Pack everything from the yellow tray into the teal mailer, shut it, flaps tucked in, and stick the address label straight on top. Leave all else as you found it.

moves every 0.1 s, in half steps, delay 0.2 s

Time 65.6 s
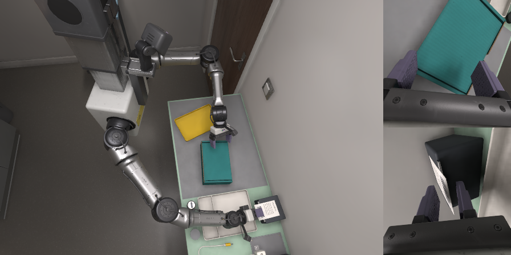C566 R604787261592534520467594493030e484746260 L555772347514575436410483459090e537723456

R500500500
hold
R502500501500500500470
hold
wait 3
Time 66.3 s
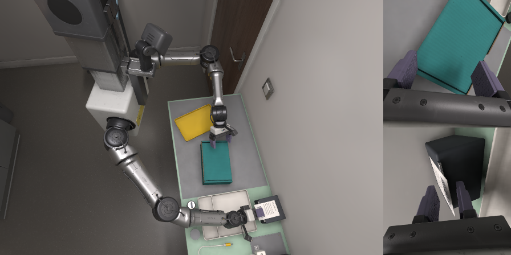C566 R605787261592534520467594493030e485746261 L555772347514575436410483459090e537723456

hold
hold
hold
R496512499
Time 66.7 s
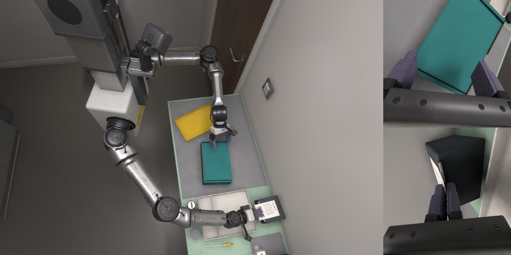C566 R605787261592534520467594493005e485746261 L555772347514575436410483459090e537723456

R496506499
R494498498499500504500
R487478498
R478456497
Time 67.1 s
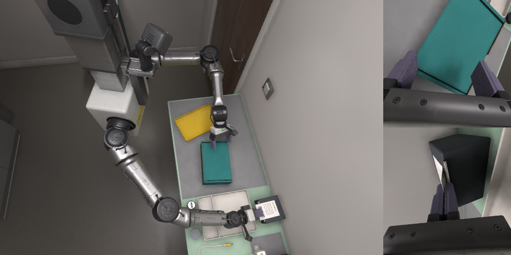C566 R605786261592533521468594493000e485746261 L556772347514575436410483459090e537723456

R468440500499496502500
R456434511499488502500
R446440536498474503500
R442448560495462504500
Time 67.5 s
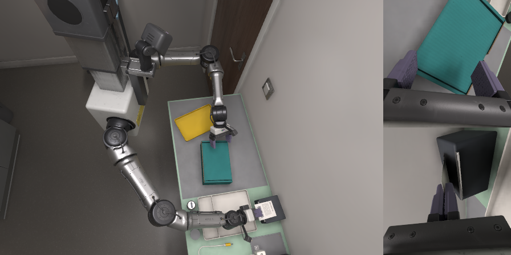C566 R601778261591534521467594492000e480737256 L555772347514575436410483460090e537723456

R446456577494454506500e472452481
R444462586494448506500e480458491
R443470587494446506500
R441482588491446506500
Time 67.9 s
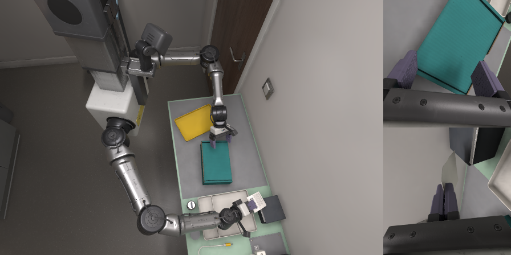C566 R590768269585537537467593483000e472726250 L555772347514575436410483460090e537722456

R442490586491446506500
R442494586494446506500
R440496585494446506500
R440498585493446507500
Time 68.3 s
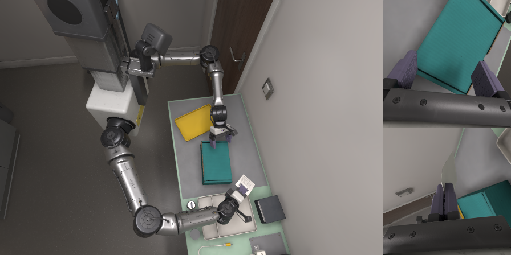C566 R578762287564543563473590466000e470721249 L555772347514575436410482459090e537723456

R441502583491446506500
R441506583492446504500
R441508576494448506500e529492517
R446510570494454506500e533490520
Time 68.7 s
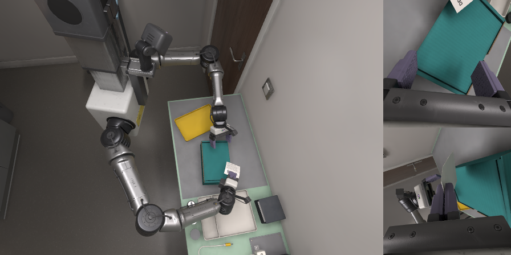C566 R564762307530550581486586452000e472719250 L555772347514575436410483459090e537723456

R461508551495466504500e523490516
R476508532498478503500
R487504515499488502500
hold
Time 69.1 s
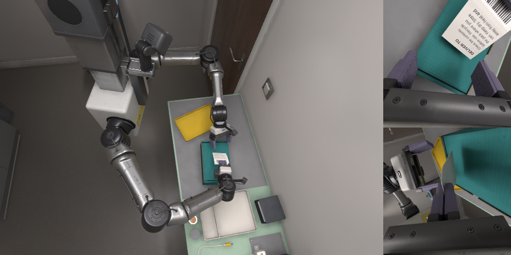C566 R553763321501554584500584446000e478717254 L555772347514575436410483459090e537723456

hold
hold
R501506498 L498500496500500500460
R503516499 L496500492500498500460
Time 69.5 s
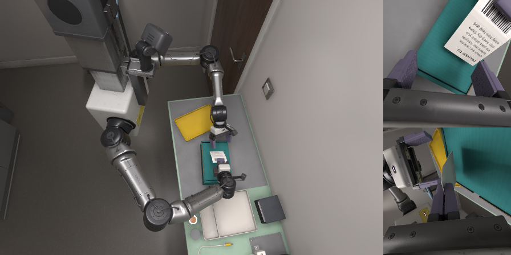C566 R551764323497555584502584445000e479717255 L555772347514575436410483459090e537723456

R503530499 L491500484500498500460
R501540498 L489500478500500500460
R502544494 L487500472500500500460
R503542492 L487500472500500500460
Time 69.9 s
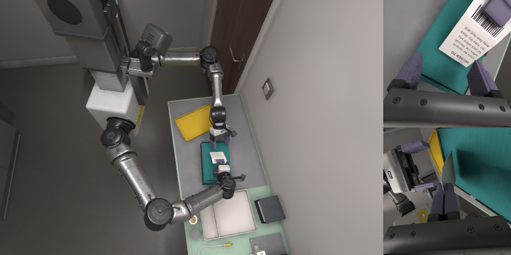C566 R551768322497555584502584445000e480719255 L554772344515575436411482459071e537723454

R502538489 L487500472500498500460
R501532488 L487504472500498500460
R500530490 L489512473500500500460
R500526490 L493522478
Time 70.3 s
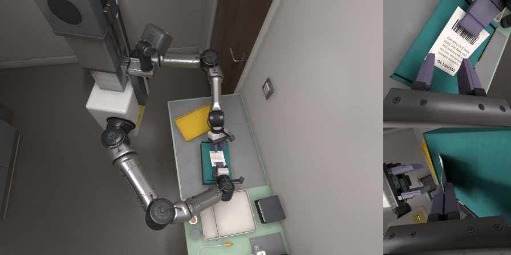C566 R552777321497555584502584445000e481723255 L551772338515576436411483458035e537723449

R500520493 L495532482
R501512496 L498536484
L501528488
L502518494
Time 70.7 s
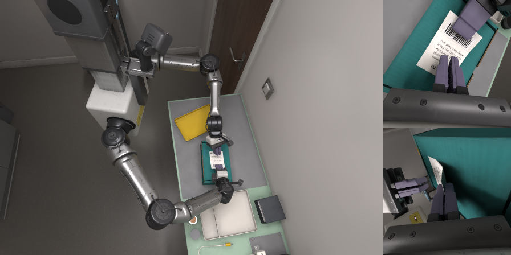C566 R552782319497555584502584445000e481726255 L550777334515576436411483458000e537726444

L502508497
hold
hold
hold
